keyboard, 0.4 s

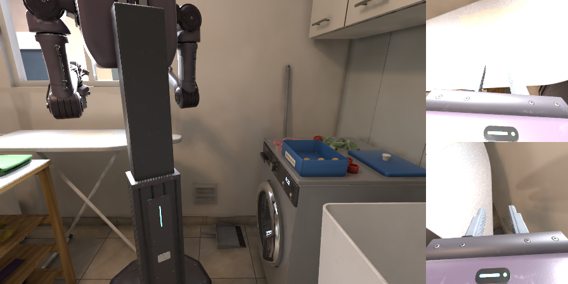R -370 166 1370, -29 86 42, 32 -33 89, 40. L -692 166 1187, -21 86 46, 93 33 -18, 40. Base. Camera 407, 0 30 95, 100 0 0

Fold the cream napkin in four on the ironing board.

B -1 0 0.8
